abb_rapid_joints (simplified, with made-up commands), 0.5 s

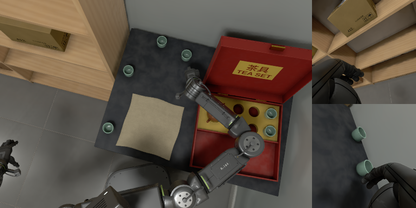R joints 100 72 -104 106 57 -63 39, 546 -388 103, 0 -26 -97, 100 1 -1, 67, tips 13 0 105, 20 79 106, 6 79 105, -9 34 55, -18 33 49. L joints -57 69 75 129 79 -74 19, 369 428 159, 0 0 -100, -100 0 0, 81, tips 13 10 103, 18 -89 104, 3 -90 105, -11 -90 102, -24 -88 86. Torso joints 632. Base. Camera 193 -135 1293, 22 -5 -97, -21 -98 0
T_ROB_R: MoveAbsJ [99.6,71.9,-104.2,106.3,56.9,-62.7,38.8], v10, fine, tool0;
T_ROB_R: g_MoveTo 66.5;
T_ROB_R: Set_thumb [12.8,-0.4,104.6];
T_ROB_R: Set_index [20.2,78.7,105.6];
T_ROB_R: Set_middle [5.6,78.8,105.3];
T_ROB_R: Set_ring [-8.6,33.8,55.5];
T_ROB_R: Set_little [-18.4,33.5,49.2];
T_ROB_L: MoveAbsJ [-57.2,68.6,74.8,129.4,78.8,-74.3,19.3], v10, fine, tool0;
T_ROB_L: g_MoveTo 80.6;
T_ROB_L: Set_thumb [12.6,10.4,103.3];
T_ROB_L: Set_index [17.7,-89.1,104.2];
T_ROB_L: Set_middle [3.3,-89.6,105.2];
T_ROB_L: Set_ring [-10.5,-90.1,102.1];
T_ROB_L: Set_little [-23.7,-87.9,85.7];
Set_torso [631.8];
Set_base [0.0,0.0,0.0];

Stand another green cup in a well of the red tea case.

T_ROB_R: MoveAbsJ [91.9,47.4,-101.3,61.8,70.7,-48.8,15.9], v400, fine, tool0;
T_ROB_R: Set_thumb [12.8,-0.3,104.6];
T_ROB_R: Set_index [20.2,78.9,105.6];
T_ROB_R: Set_middle [5.5,78.9,105.3];
T_ROB_R: Set_ring [-8.6,33.8,55.6];
T_ROB_R: Set_little [-18.1,33.5,49.3];
T_ROB_L: MoveAbsJ [-57.2,68.6,75.0,129.4,79.0,-74.5,19.3], v10, fine, tool0;
Set_base [0.0,0.1,0.0];
